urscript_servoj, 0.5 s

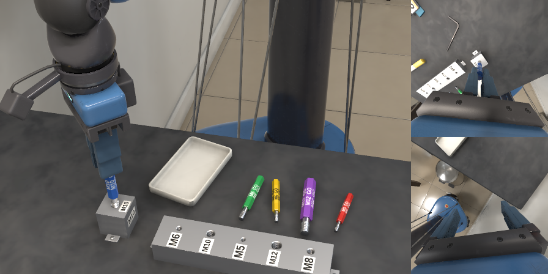R joints -33 25 95 7 -106 140, 519 94 1046, 14 22 -96, 96 -27 8, 94. L joints 15 50 37 0 -87 152, 677 377 968, 0 0 -100, -23 -97 0, 13. Torso joints 785. Camera 938 900 1470, -48 -60 -64, -75 66 -5
servoj([-0.5687, 0.4387, 1.6514, 0.1140, -1.8433, 2.4449]) # right
rq_move(0) # right
servoj([0.2641, 0.8735, 0.6488, -0.0014, -1.5208, 2.6485]) # left
rq_move(219) # left
set_torso([0.785])

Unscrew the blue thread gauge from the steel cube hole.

servoj([0.2633, 0.8697, 0.6592, 0.0002, -1.5258, 1.5610]) # left
rq_move(196) # left
